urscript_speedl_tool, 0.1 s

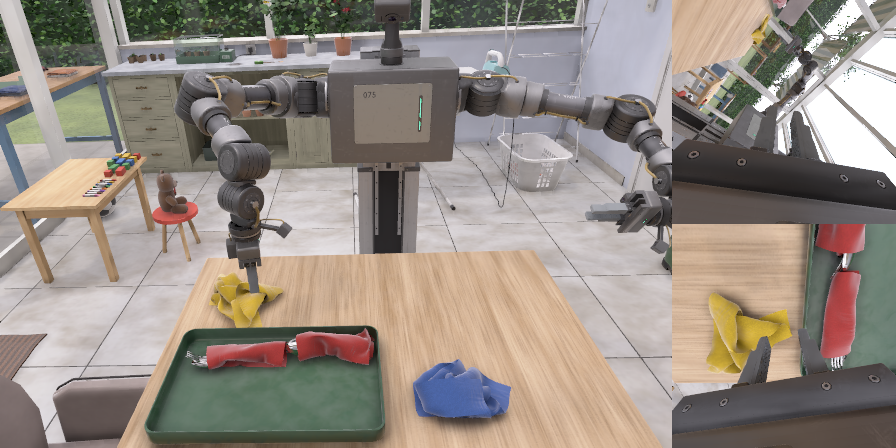R -213 623 888, 0 100 0, 21 -1 -98, 36. L 575 527 980, -100 -2 2, 1 -87 -50, 19. Base. Camera 756, -2 48 88, 100 4 0

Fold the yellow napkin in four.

speedl(in_tool([-0.001, -0.005, 0.031, 0.00, 0.00, 0.00]), a=5) # right
rq_move(171) # right
speedl(in_tool([0.000, 0.000, 0.000, 0.00, 0.00, 0.00]), a=5) # left
rq_move(212) # left
set_base([0.000, 0.000, 0.00])
